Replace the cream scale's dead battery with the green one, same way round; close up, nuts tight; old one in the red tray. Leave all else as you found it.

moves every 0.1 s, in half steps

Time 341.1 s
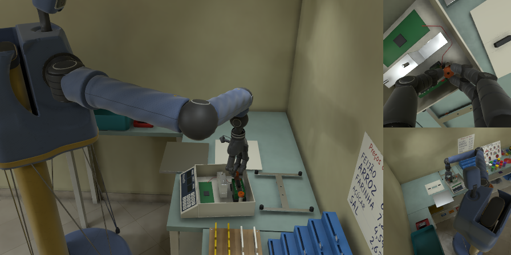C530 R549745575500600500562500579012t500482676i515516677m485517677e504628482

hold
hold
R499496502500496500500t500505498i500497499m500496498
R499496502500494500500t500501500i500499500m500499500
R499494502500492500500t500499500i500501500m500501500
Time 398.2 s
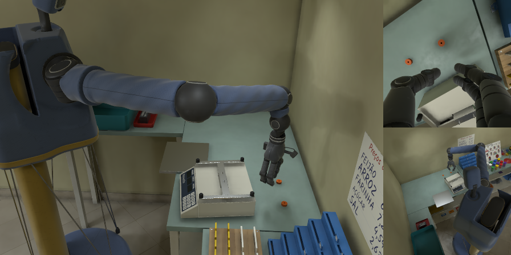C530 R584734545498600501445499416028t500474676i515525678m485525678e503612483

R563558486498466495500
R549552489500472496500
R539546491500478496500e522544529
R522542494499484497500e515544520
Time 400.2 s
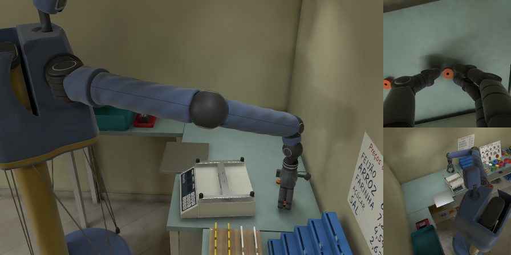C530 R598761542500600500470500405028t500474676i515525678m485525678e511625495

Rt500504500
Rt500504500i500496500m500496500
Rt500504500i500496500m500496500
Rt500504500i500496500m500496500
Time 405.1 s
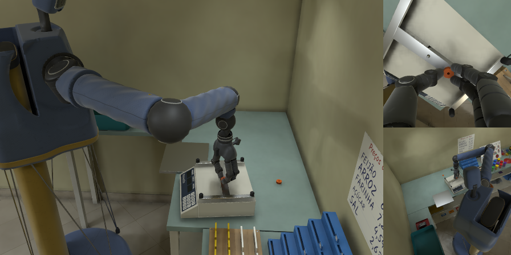C530 R533734550500600500559500419013t500481676i515517677m485518678e485616460

R497502501
Rt500504499i500497500m500497499
Rt500506498i500496499m500496499
Rt500507497
Rt500508497i500494498m500495498
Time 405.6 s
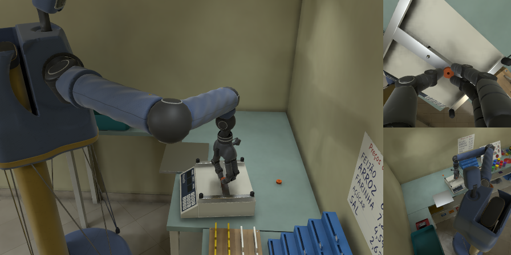C530 R533734550500600500559500419013t500481676i515517677m485517677e485616460

R497498501500506500500t500509497m500494498
R500498500500540500500
R501498498501576498500t500510497i500493498m500493498e498504499
R501500498501596498500t500510496
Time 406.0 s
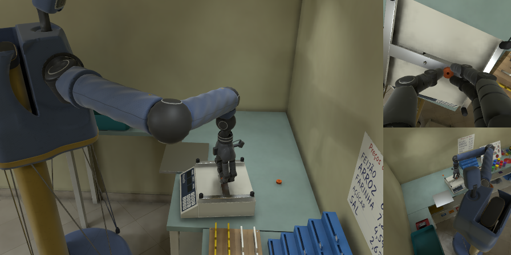C530 R533734550500600500526500403012t500481676i515515677m485516677e485616460

R500500500502600501500
R500500500502600501500e500504500
R500500500500600500500
R500498500500600500500
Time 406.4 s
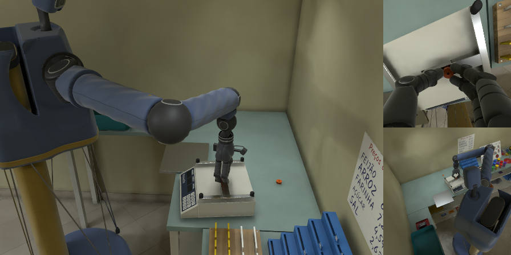C530 R534734550500600500455500411012t500481676i515516677m485517677e485617460

R499498497500600500500
R499498497500600500500e498504499
R498498499500600500500
R498498499501600498500
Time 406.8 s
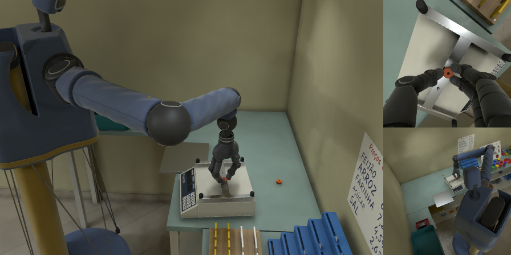C530 R534734550500600500407500464012t500481676i515516677m485517677e484618459

R498498499501598498500e498504499
R498498499500598500500
R498498499500600500500
R498498499500600500500e497504497
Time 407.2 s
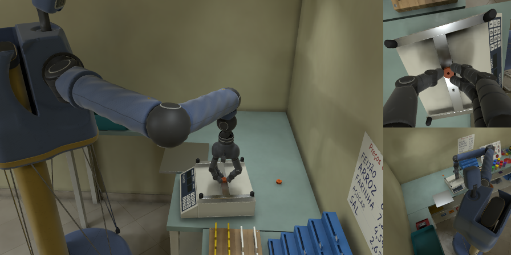C530 R534734549500600500407500536012t500482676i515516677m485517677e484619459

R496498498500600500500
R496498500500598500500
R497498501500598500500e498504495
R497498501500598500500
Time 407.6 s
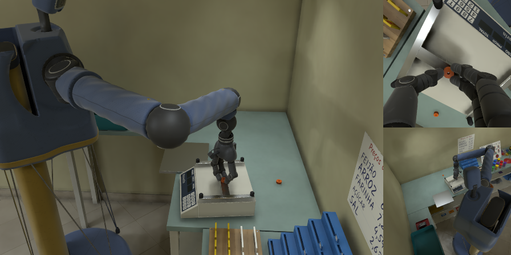C530 R534734549500600500453500588012t500482676i515516678m485517677e484620458

R497498501500600500500
R497498501501600498500e498504499
R497498501503600499500
R497498501503598499500
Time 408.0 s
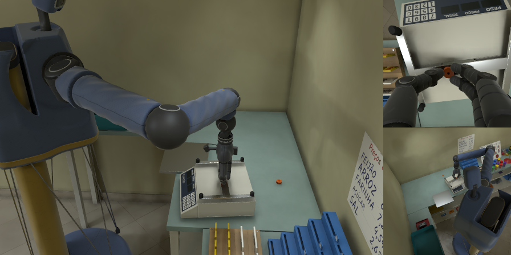C530 R533734549500600500525500597012t500482676i515516678m485517677e484620458

R499498502500600500500e499502497
R499498502500600500500
R498498504500600500500
R499498502500598500500e499502497
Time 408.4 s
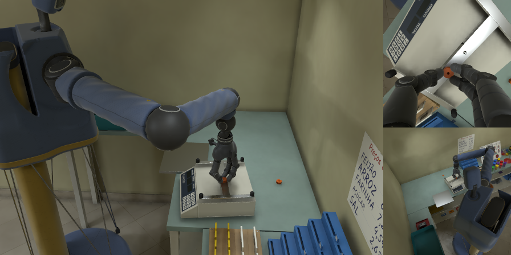C530 R533734549500600500583500556012t500481676i515516677m485516677e484621458

R499498502501598498500
R499498502501600498500
R499498502500592500500e499502497
R500498500500556500500
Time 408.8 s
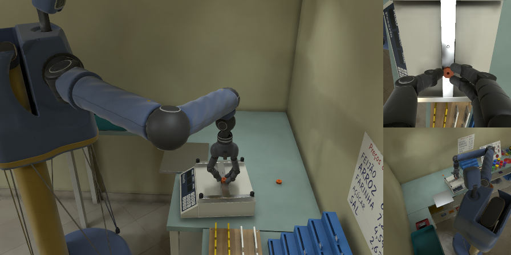C530 R533734550500600500600500493012t500481676i515516677m485516677e484621458

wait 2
Rt500510497m500495498
R500498500t500505499i500497499m500498499
R500496500500496500500t500500499i500501500m500501500
R499494502500492500500t500499500i500502500m500502500
